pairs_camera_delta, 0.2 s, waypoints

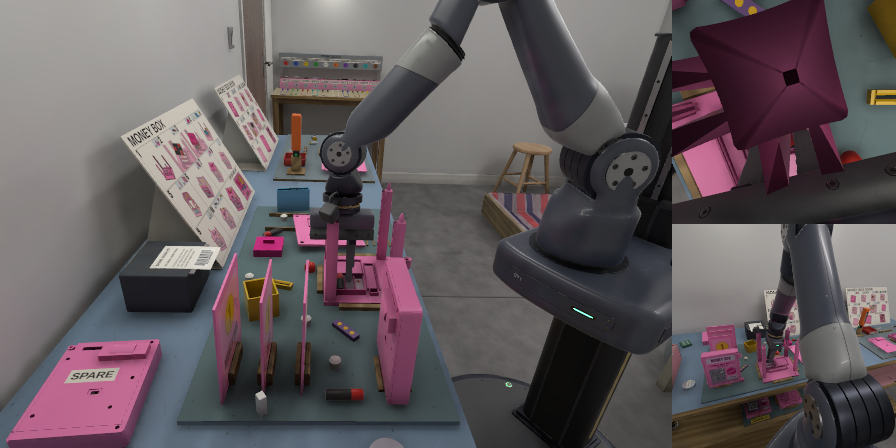R 8 92 744, -2 96 27, -100 -2 -3, 20. Base. Camera 443, 4 -90 -44

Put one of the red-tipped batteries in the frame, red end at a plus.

position x=+0 y=-9 z=-4 rotation rx=+0.2 ry=-0.4 rz=+0.2 grip=+3 | base forward=+0 left=+0 turn_left=+0.0
